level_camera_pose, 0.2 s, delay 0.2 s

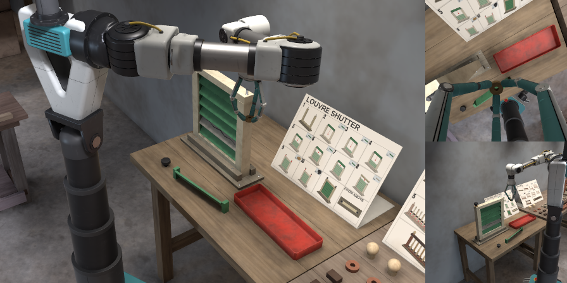R 122 886 1442, 0 100 0, -40 0 -91, 21, tips 0 -16 198, 15 9 198, -15 9 199. Base. Camera 1206, 0 56 83, 100 0 0
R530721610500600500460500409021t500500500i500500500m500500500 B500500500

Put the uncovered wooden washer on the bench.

R527745592500600500460500409006t500515495i478489491m523485489
